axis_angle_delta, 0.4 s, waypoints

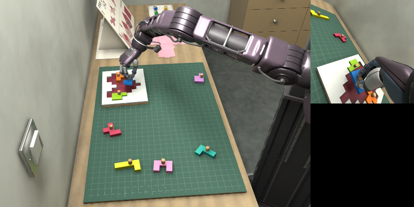R 42 -702 85, 0 1 -100, 81 -59 0, 5, tips 13 29 105, 20 46 105, 5 48 105, -8 34 52, -18 34 47. Base. Camera 859 -207 788, -67 -32 -67, -42 91 -1

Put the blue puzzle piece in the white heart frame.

position: 1.0 -0.7 -1.1; rotation: -0.07 -0.01 1.00 7.9; gripper: 0.0; thumb: 0.1 0.5 -0.1; index: -0.1 -0.3 -0.1; middle: 0.0 -0.3 -0.1; ring: 0.0 0.0 0.0; little: 0.0 0.0 0.0
base: 0.0 0.0 0.0
